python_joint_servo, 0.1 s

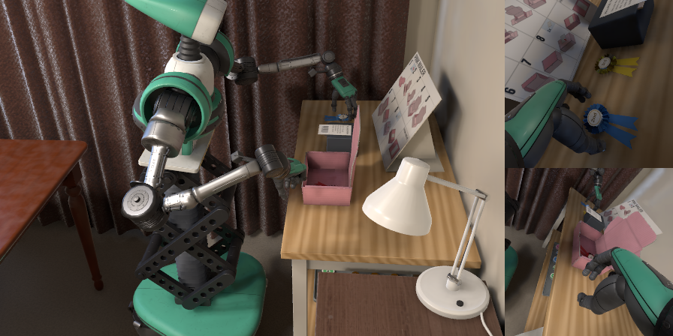R joints -12 57 29 125 -76 81 130, 359 -274 939, 6 16 -98, 31 93 18, 31, tips 15 24 124, 24 70 125, 6 70 125, -10 40 66, -22 39 59. L joints 28 54 -5 74 82 -76 -57, 520 449 826, 0 0 -100, -71 71 0, 80, tips 14 0 124, 23 -94 126, 6 -94 125, -10 -40 66, -22 -39 60. Torso joints 235. Base. Camera 475 -1549 1798, -14 84 -52, 99 13 -5
right.servo_j([-0.216, 1.003, 0.503, 2.188, -1.330, 1.407, 2.261])
right.gripper.move(0.031)
right.move_thumb(0.015, 0.024, 0.124)
right.move_index(0.024, 0.070, 0.125)
right.move_middle(0.006, 0.070, 0.125)
right.move_ring(-0.010, 0.040, 0.066)
right.move_little(-0.022, 0.039, 0.059)
left.servo_j([0.496, 0.939, -0.089, 1.298, 1.438, -1.323, -0.987])
left.gripper.move(0.080)
left.move_thumb(0.014, 0.000, 0.124)
left.move_index(0.023, -0.094, 0.126)
left.move_middle(0.006, -0.094, 0.125)
left.move_ring(-0.010, -0.040, 0.066)
left.move_little(-0.022, -0.039, 0.060)
torso.move(0.235)
base.move(0.000, 0.000, 0.000)

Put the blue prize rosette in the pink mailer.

right.servo_j([-0.215, 1.004, 0.502, 2.187, -1.330, 1.407, 2.261])
right.move_little(-0.021, 0.039, 0.059)
left.servo_j([0.492, 0.937, -0.089, 1.299, 1.436, -1.318, -0.990])
left.move_thumb(0.015, 0.000, 0.124)
left.move_index(0.023, -0.094, 0.125)
left.move_ring(-0.010, -0.040, 0.065)
left.move_little(-0.021, -0.039, 0.060)
